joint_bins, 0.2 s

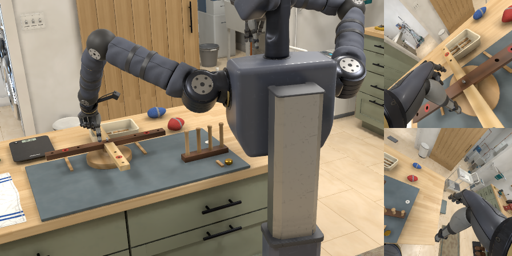R joints 120 27 -80 108 -94 98 -100, 466 -45 1353, 0 0 -100, 100 0 0, 96, tips 15 -12 123, 21 106 124, 4 106 125, -13 107 122, -28 104 102. L joints -40 126 -14 86 11 8 124, 521 565 1032, 2 -5 -100, -98 -18 -1, 72, tips 15 12 123, 15 -106 123, 6 -44 75, -10 -40 67, -21 -38 64. Torso joints 814. Base. Camera -1292 456 1771, 91 -13 -38, -16 -99 -5

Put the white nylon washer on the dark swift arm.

128 128 128 128 128 128 128 255 128 128 128 128 128 128 128 128 128 128 128 128 128 128 128 128 128 128 128 128 128 128 190 128 128 128 128 128 128 128 128 128 128 128 128 128 128 127 128 128 128 128
